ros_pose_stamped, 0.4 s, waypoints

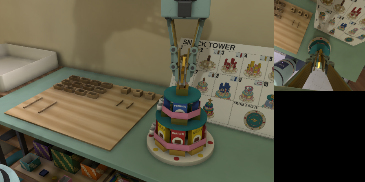R 522 -349 255, 0 1 -100, 26 -96 0, 17. Camera -140 -580 551, 77 45 -45, 49 -87 -4
pose: {position: {x: 0.5224, y: -0.3490, z: 0.2555}, orientation: {x: -0.991, y: -0.132, z: -0.003, w: 0.002}}
gripper: {position: 0.0168}

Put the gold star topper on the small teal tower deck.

pose: {position: {x: 0.5223, y: -0.3490, z: 0.2471}, orientation: {x: -0.991, y: -0.133, z: -0.003, w: -0.003}}
gripper: {position: 0.0131}
